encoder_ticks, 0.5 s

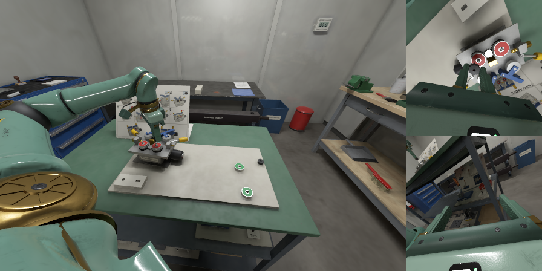R joints -16 31 -8 74 -53 74 -144, 305 -259 666, 60 79 -7, 76 -60 -26, 110. L joints 68 93 -48 113 -126 121 146, 374 481 1001, 0 0 -100, 23 97 0, 25. Torso joints 275. Base. Head 40 36. Camera 159 57 1325, 62 52 -59, 64 -77 0
1865,2406,1953,2888,1440,2886,410,110,2819,3108,1498,3331,611,3428,3705,25,275,0,0,2048,2503,2458

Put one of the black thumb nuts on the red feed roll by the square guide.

1865,2406,1953,2889,1440,2885,411,110,2811,3130,1479,3326,632,3387,3751,0,275,0,0,2048,2503,2458
